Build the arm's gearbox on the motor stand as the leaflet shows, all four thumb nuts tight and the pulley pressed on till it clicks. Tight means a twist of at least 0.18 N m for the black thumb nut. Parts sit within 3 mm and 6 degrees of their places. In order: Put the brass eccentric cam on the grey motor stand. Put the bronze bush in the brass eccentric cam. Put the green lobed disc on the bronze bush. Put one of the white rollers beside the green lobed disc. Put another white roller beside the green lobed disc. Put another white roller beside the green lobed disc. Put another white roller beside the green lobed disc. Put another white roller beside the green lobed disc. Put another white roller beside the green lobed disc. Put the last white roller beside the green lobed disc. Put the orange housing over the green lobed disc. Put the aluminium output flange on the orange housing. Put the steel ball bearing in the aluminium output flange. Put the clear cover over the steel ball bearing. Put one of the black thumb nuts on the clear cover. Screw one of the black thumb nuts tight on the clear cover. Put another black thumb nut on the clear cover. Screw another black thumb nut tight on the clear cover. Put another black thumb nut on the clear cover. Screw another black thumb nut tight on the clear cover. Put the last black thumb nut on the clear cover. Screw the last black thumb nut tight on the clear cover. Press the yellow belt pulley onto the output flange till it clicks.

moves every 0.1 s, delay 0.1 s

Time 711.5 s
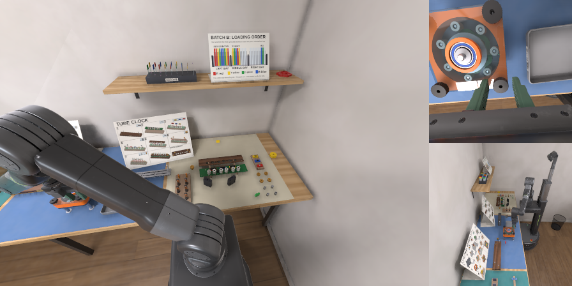C542 R344658329499600500597501525039e414544299 E491541

R501499500500470500500
R501499500500470500500
R501499500500470500500
R501500500500470500500
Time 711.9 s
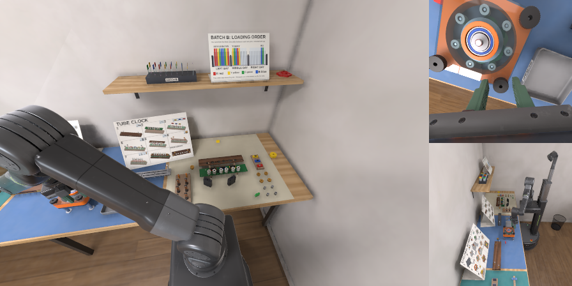C542 R344658329499600499575501566039e414544299 E491541

R501499500500470500500
R501499500500470500500
R502499500500470500500
R502500499500469500500
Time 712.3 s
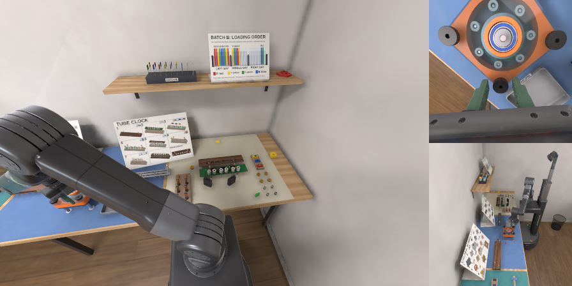C542 R344658329499600499538501592039e414544299 E491541

R501499499500469500500
R501499500500470500500
R501499500500470501500
R501499500500470501500
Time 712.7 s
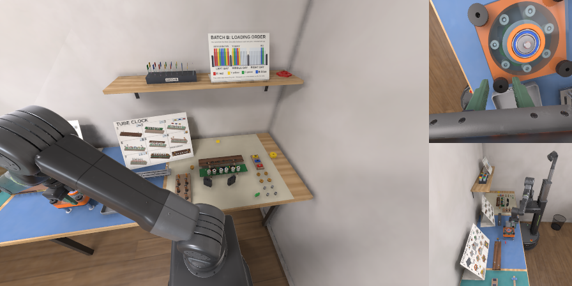C542 R344658329500600499492501600039e414544299 E491541

R501499500501473500500
R501500500501484500500
R501500499500495500500
hold
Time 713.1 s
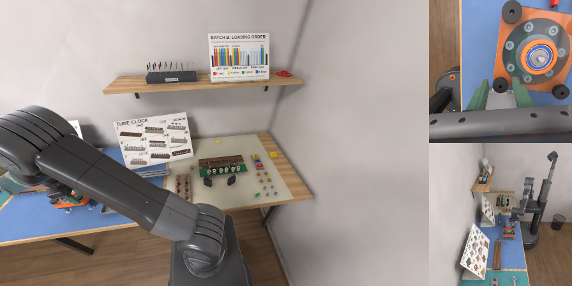C542 R344658329500600499462501592039e414544299 E491541

R501499500
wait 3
R501499500500500500493
hold
hold
R501499500500500500493
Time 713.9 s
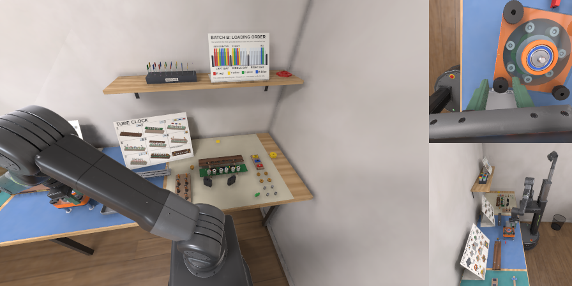C542 R344658329500600499462501592032e414544299 E491541

hold
R501499500500500500493
hold
hold
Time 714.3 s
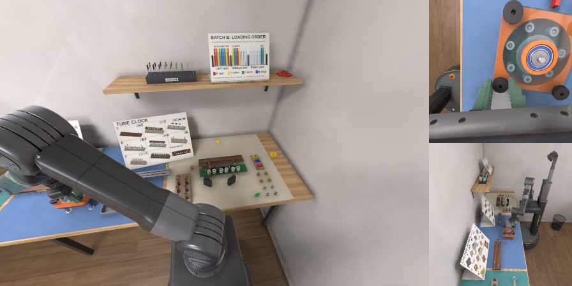C542 R344658329500600499462501592025e414544299 E491541

hold
R501500500500500500493
R501500500500500500504
hold
hold
hold
hold
hold
R501499500
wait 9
R501499500500504500500
R501499500500518500500
R501499500500532500500
R501499500500538500500
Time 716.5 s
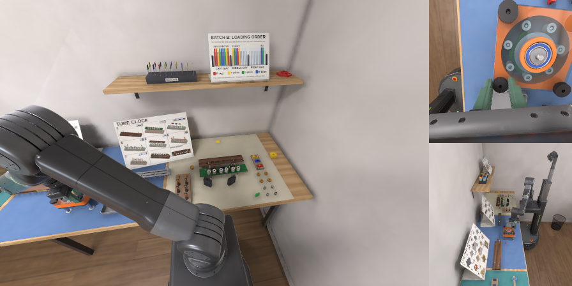C542 R344658329500600499480501598025e414544299 E491541

R501499500500539500500
R501499500500539500500
R501499500500539500500
R501499500500539500500
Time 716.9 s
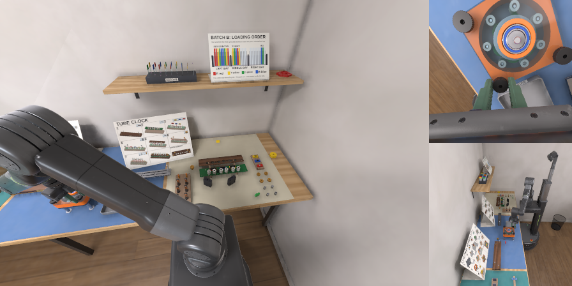C542 R344658329500600499538501592025e414544299 E491541

R501499500500539500500
R501499500500539500500
R501499500500539500500
R501499500500539500500
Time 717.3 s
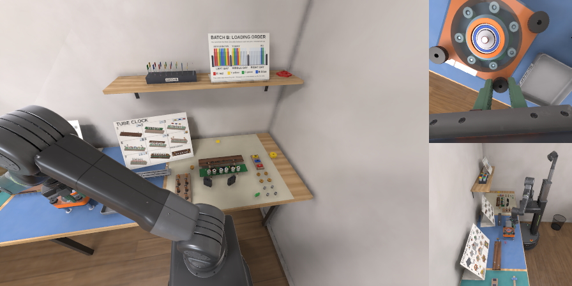C542 R345658329499600500583501555025e414544299 E491541

R501499500500539500500
R501499500500539500500
R501499500500540500500
R501499500500540500500
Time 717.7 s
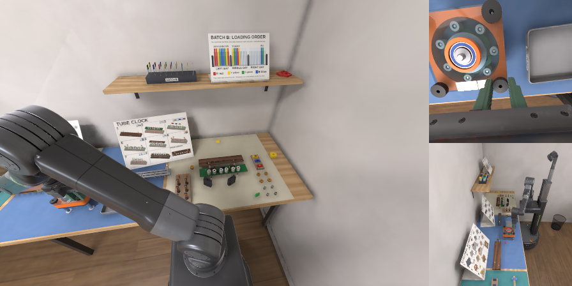C542 R345658329499600500600501499025e414544299 E491541

R501499500500539500500
R501499500500539500500
R501499500500539500500
R501499500500539500500
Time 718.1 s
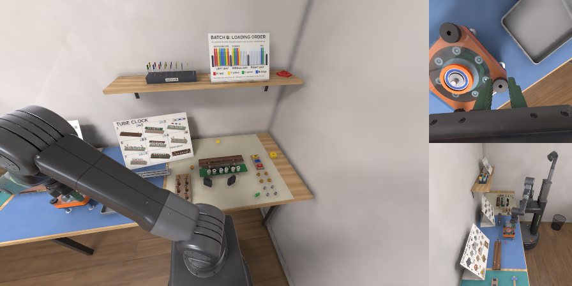C542 R345658329499600501582501442025e414544299 E491541

R501499500500539500500
R501499500500535500500
R501499500500521500500
hold
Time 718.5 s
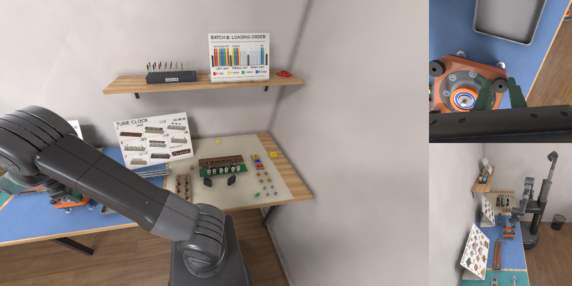C542 R345658329500600501541501409025e414544299 E491541

hold
R501499500500500500515
hold
hold
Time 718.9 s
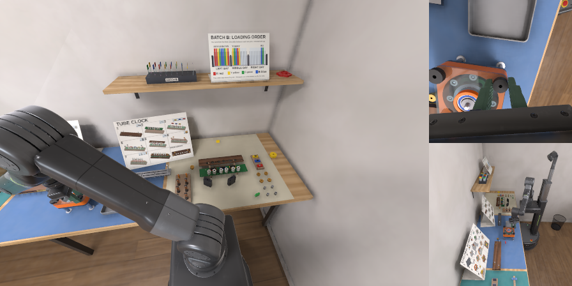C542 R345658329500600501538501408033e414544299 E491541

hold
hold
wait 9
R501499500500497500500
R501499500500486500500
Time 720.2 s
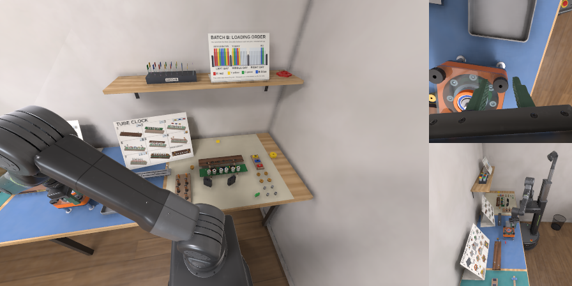C542 R345658329500600501540501408040e414544299 E491541

R501500500500475500500
R501500500500470500500
R501499499500469500500
R501499499500470500500
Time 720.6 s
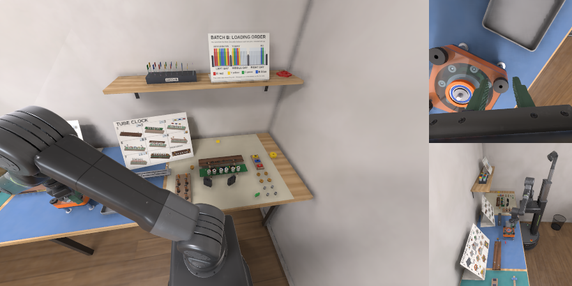C542 R345658329500600501574501433040e414544299 E491541

R501499500500470501500
R501499500500470501500
R501499500500470500500
R501499500500470500500
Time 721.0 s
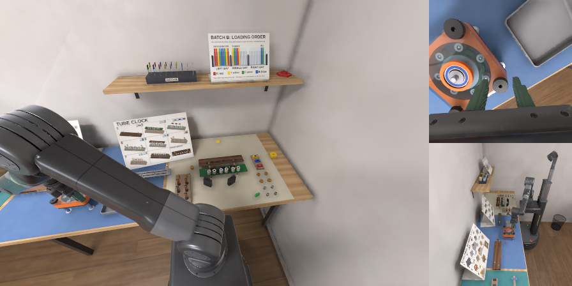C542 R345658329499600500596501473040e414544299 E491541

R501500500500470500500
R501499500500470500500
R501499500500469500500
R501499500500469500500
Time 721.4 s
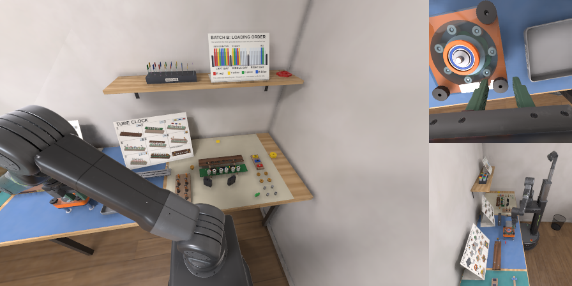C542 R345658329499600500598501519040e414544299 E491541

R501499500500470500500
R501500499500470500500
R501500499500470500500
R501499500500470500500
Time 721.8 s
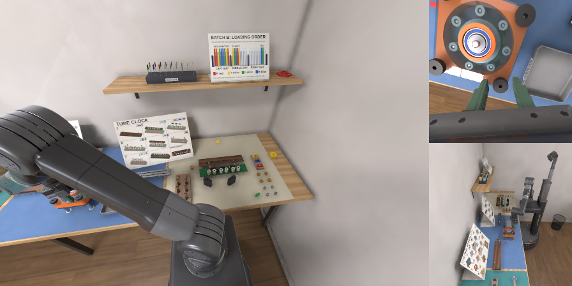C542 R344658329499600499579501561040e414544299 E491541

R501499500500470500500
R501499500500470500500
R501499499500470500500
R501499499500470500500
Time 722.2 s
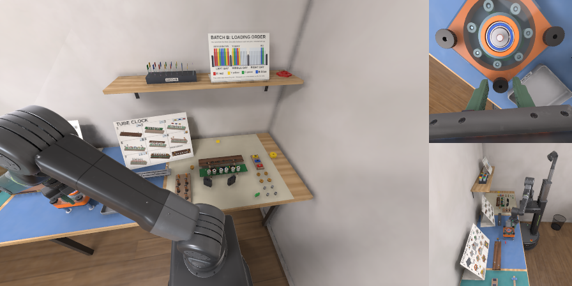C542 R344658329499600499544501590040e414544299 E491541

R501499500500469500500
R501500500500469500500
R502500500500470500500
R501499500500470501500
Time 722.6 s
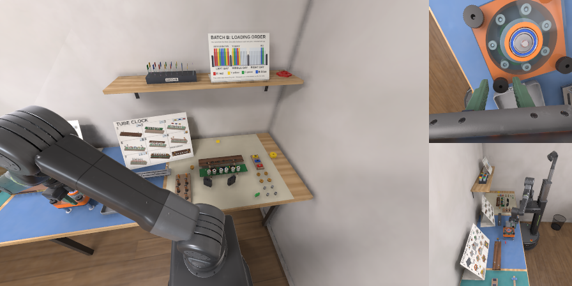C542 R344658329500600499498501600040e414545299 E491541

R501499500500470501500
R501499500501473500500
R501499500501484500500
R501499500500495500500
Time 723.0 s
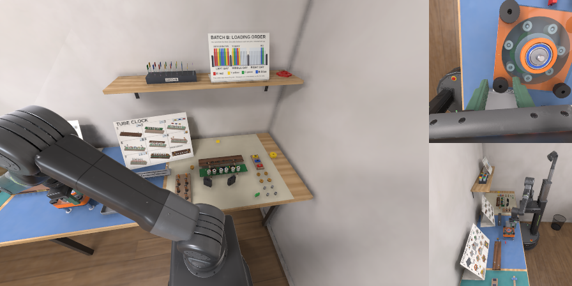C542 R344658329500600499462501592040e414544299 E491541

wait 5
R501499500500500500493
hold
hold
R501500499500500500504
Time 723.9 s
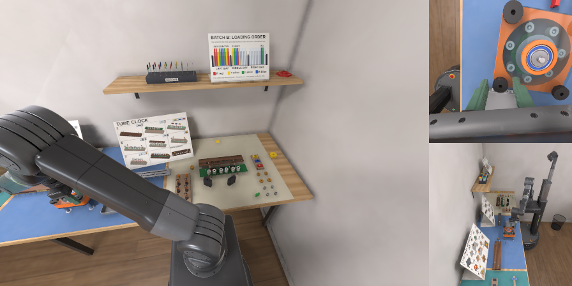C542 R344658329500600499462501592040e414544299 E491541

R501500499500500500504
R501499500500500500493
hold
R501499500500500500493
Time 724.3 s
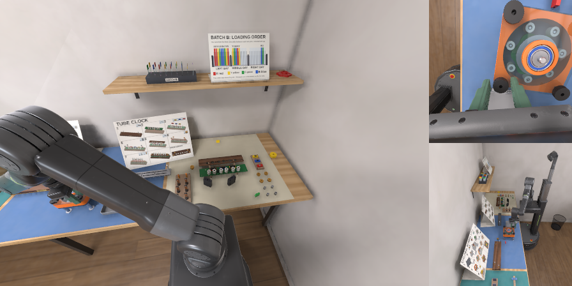C542 R344658329501600499462501592026e414544299 E491541

hold
R501499500500500501493
R501499500500500501504
R501499500500500500500
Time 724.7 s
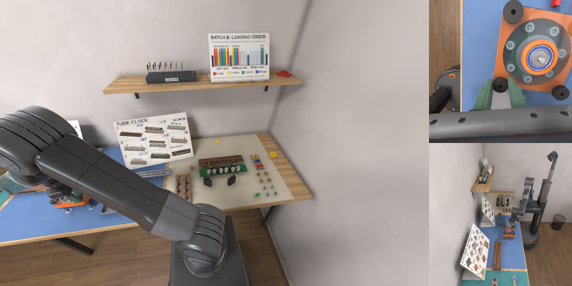C542 R344658329500600499462501592025e414544299 E491541

hold
hold
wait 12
R501499500500504500500
R501499500500518500500
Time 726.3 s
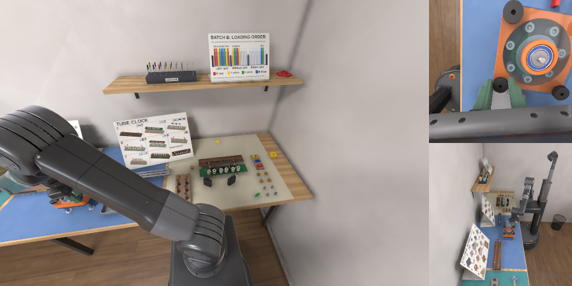C542 R344658329500600499464501593025e414544299 E491541

R501499500500532500500
R501499500500538500500
R501499500500539500500
R501499499500539500500
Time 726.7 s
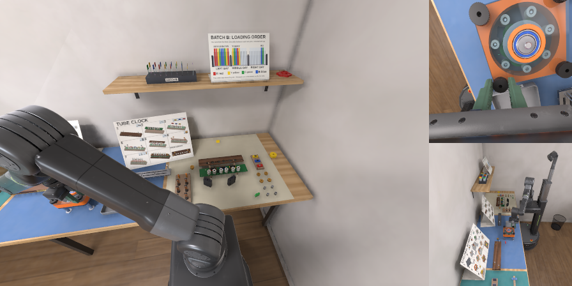C542 R344658329500600499516501599025e414544299 E491541

R501499499500539500500
R501499500500539500500
R501499500500539500500
R501499500500539500500
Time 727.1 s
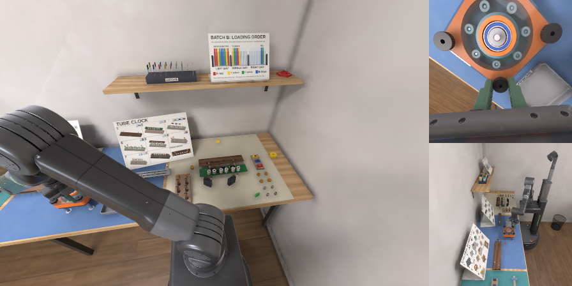C542 R344658329499600499569501572025e414544299 E491541

R501499500500539500500
R501499500500539500500
R501499500500539500500
R501499500500540500500
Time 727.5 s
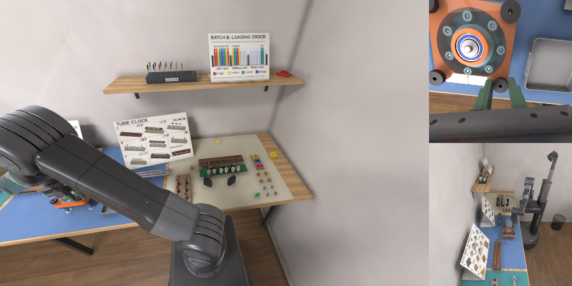C542 R345658329499600500598501521025e414544299 E491541

R501499500500540500500
R501499500500539500500
R501499500500539500500
R501499500500539500500
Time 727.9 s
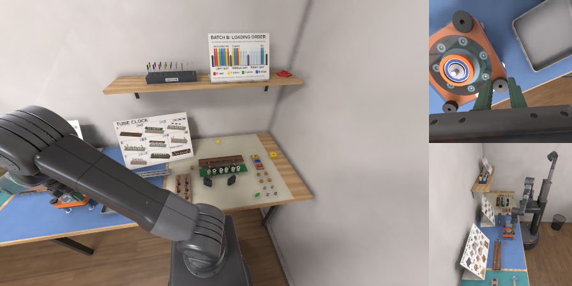C542 R345658329499600501592501462025e414544299 E491541

R501499500500539500500
R501499500500539500500
R501499500500539500500
R501499500500535500500
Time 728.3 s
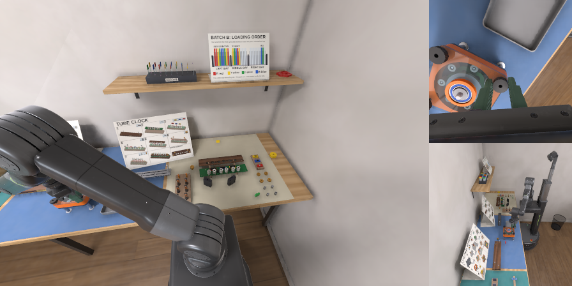C542 R345658329500600501555501416025e414544299 E491541

R501499500500521500500
hold
hold
R501499500500500500514
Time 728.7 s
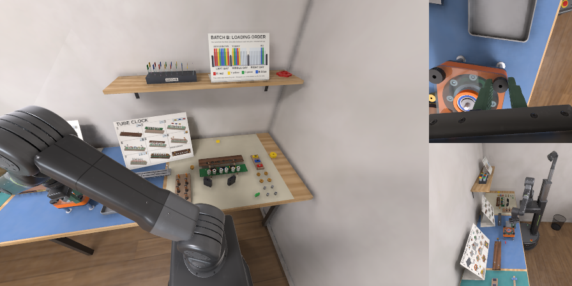C542 R345658329500600501538501408025e414544299 E491541

hold
hold
hold
hold
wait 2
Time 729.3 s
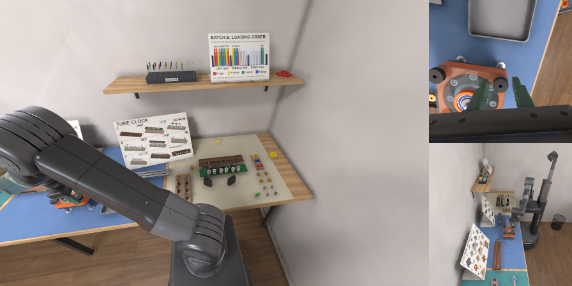C542 R345658329500600501539501408039e414544299 E491541

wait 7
R501499500500497500500
R501499500500486500500
R501500500500475500500
R501500500500470500500
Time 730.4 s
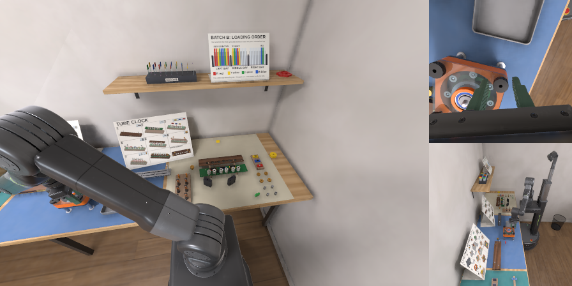C542 R345658329500600501551501414039e414544299 E491541

R501499499500469500500
R501499499500470500500
R501499500500470501500
R501499500500470501500
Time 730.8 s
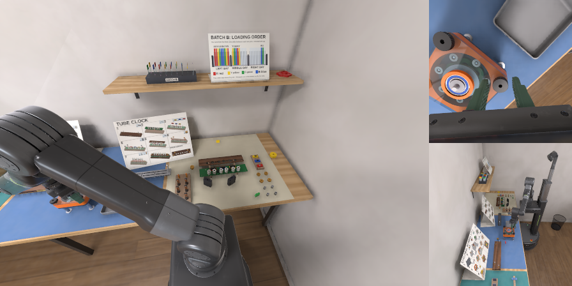C542 R345658329499600501588501452039e414544299 E491541

R501499500500470500500
R501499500500470500500
R501500500500470500500
R501499500500470500500
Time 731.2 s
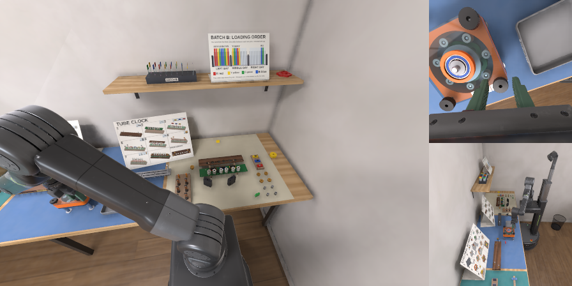C542 R345658329499600500600501496039e414544299 E491541

R501499500500469500500
R501499500500469500500
R501499500500470500500
R501500500500470500500
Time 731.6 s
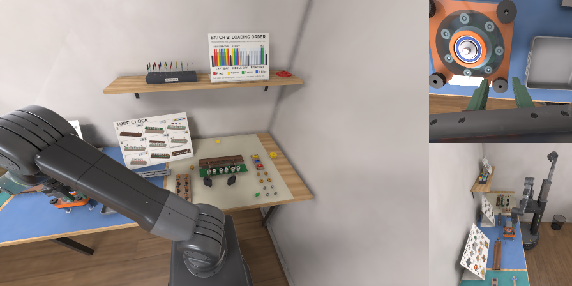C542 R344658329499600500591501541039e414544299 E491541

R501500500500470500500
R501499499500470500500
R501499499500470500500
R501499499500470500500
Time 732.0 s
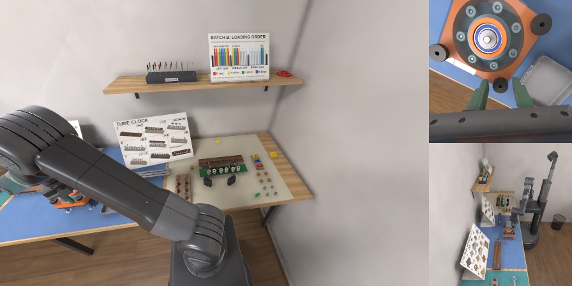C542 R344658329499600499563501578039e414544299 E491541

R501499500500470500500
R501499500500469500500
R501499500500469500500
R501500500500470500500
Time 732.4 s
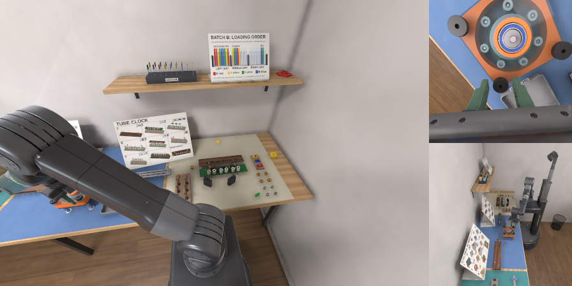C542 R344658329500600499521501598039e414544299 E491541

R501500500500470500500
R502499500500470500500
R502499500500470501500
R501499500500473501500
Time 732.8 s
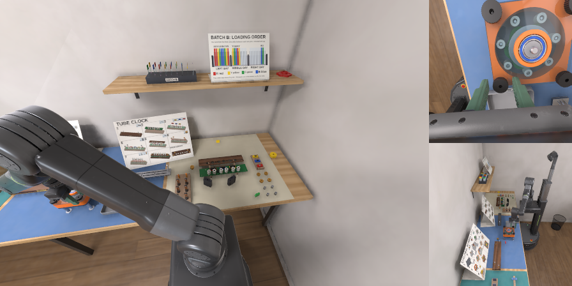C542 R344658329500600498475501597039e414544299 E491541

R501499500500484500500
hold
hold
R500499499
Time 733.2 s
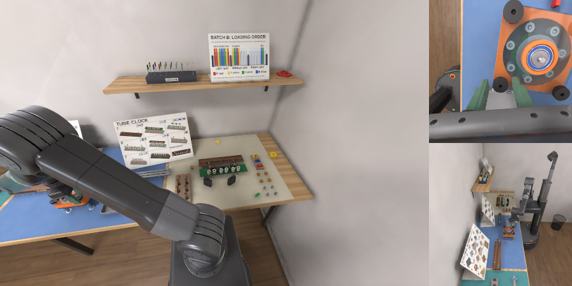C542 R344658329500600498462502592039e414544300 E491541

hold
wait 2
R501499500500500500493
hold
hold
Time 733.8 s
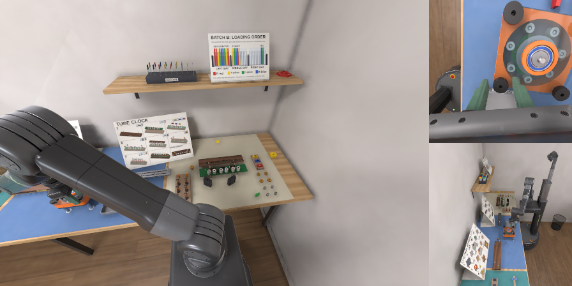C542 R344658329500600498462502592033e414545299 E491541

R501500500501500500493
hold
R501499500500500500493
hold
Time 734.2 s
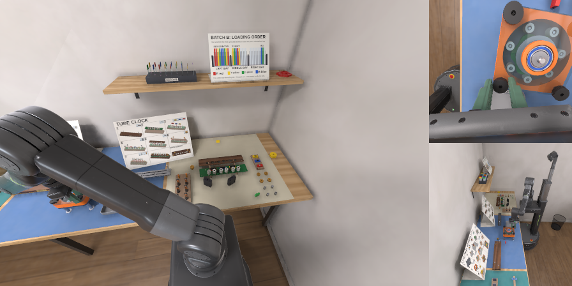C542 R344658329500600499462501592025e413545299 E491541

hold
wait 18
R501499500500504501500
R501499500500518501500
R501499500500532500500
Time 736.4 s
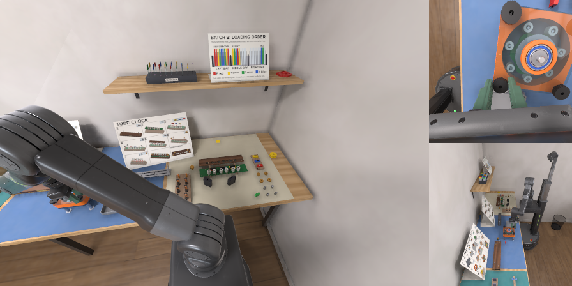C542 R344658329500600499473501596025e414544299 E491541

R501499500500538500500
R501499500500539500500
R501499500500539500500
R501499500500539500500
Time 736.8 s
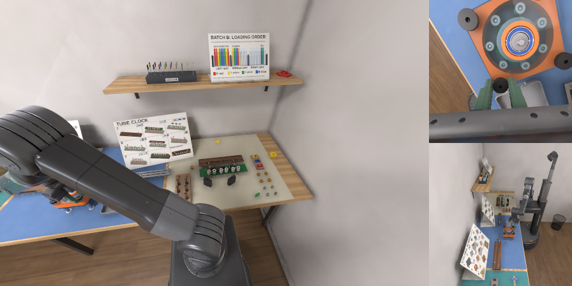C542 R344658329499600499531501595025e414544299 E491541

R501499500500539500500
R501499500500539500500
R501499500500539500500
R501499500500539500500
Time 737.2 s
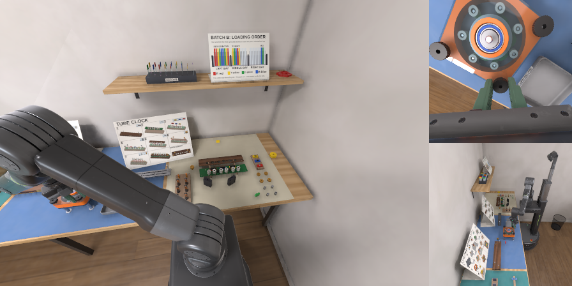C542 R344658329499600500579501561025e414544299 E491541

R501499500500539500500
R501499500500539500500
R501499500500539500500
R501499500500539501500
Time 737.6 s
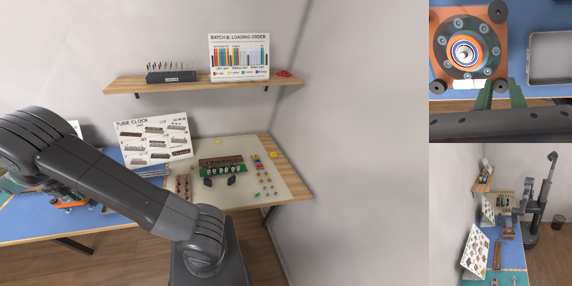C542 R345658329499600500600501506025e414544299 E491541

R501499500500539501500
R501499500500539500500
R501499499500540500500
R501499499500540500500
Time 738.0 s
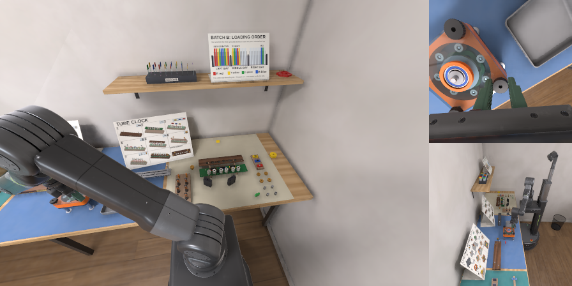C542 R345658329499600501586501448025e414544299 E491541

R501499499500539500500
R501499499500539500500
R501499500500535501500
R501499500500521501500
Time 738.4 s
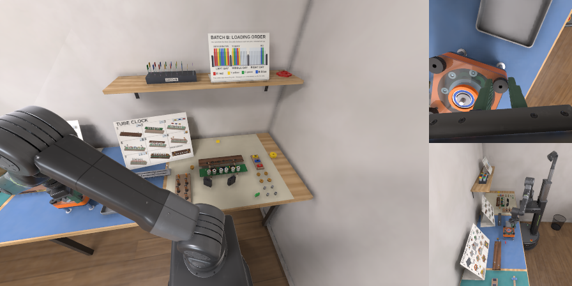C542 R345658329500600501544501410025e414544299 E491541

hold
hold
R501499500500500500514
hold
hold
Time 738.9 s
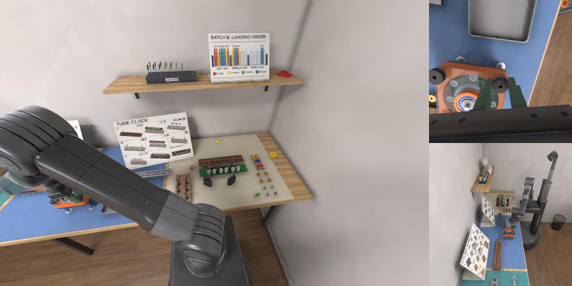C542 R345658329500600501538501408025e414544299 E491541

hold
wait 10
R501500499500500500493
hold
R501499500
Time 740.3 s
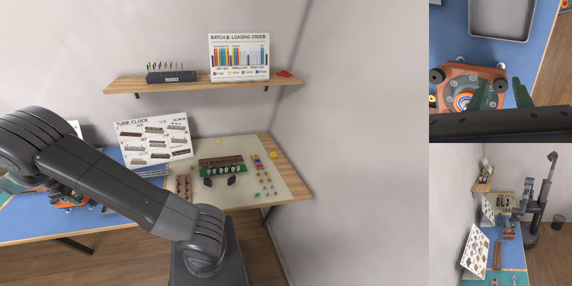C542 R345658329500600501538501408039e414544299 E491541

R501499500500500500504
R501499500500500500504
R501499500500500500493
hold
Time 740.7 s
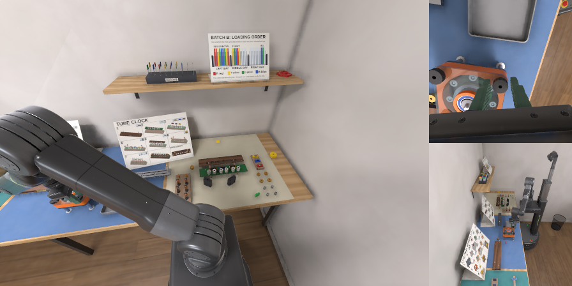C542 R345658329500600501538501408033e414544299 E491541

hold
R501499500500500500493
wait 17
R501499500500500500514
hold
hold
